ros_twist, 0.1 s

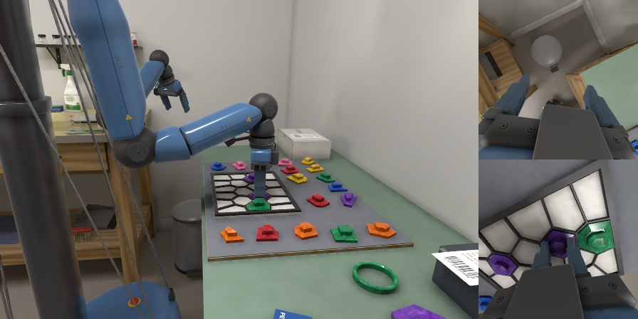R 434 -213 41, 0 0 -100, -49 -87 0, 30. L 357 448 177, 33 28 -90, 61 -79 -2, 94. Base. Camera 75 -895 377, 38 87 -31, 92 -40 1

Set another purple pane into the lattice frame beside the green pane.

right_twist: {linear: {x: 0.000, y: 0.000, z: 0.000}, angular: {x: 0.00, y: 0.00, z: 0.00}}
right_gripper: {position: 0.045}
left_twist: {linear: {x: 0.000, y: 0.000, z: 0.000}, angular: {x: 0.00, y: 0.00, z: 0.00}}
left_gripper: {position: 0.094}
cmd_vel: {linear: {x: 0.000, y: 0.000}, angular: {z: 0.00}}
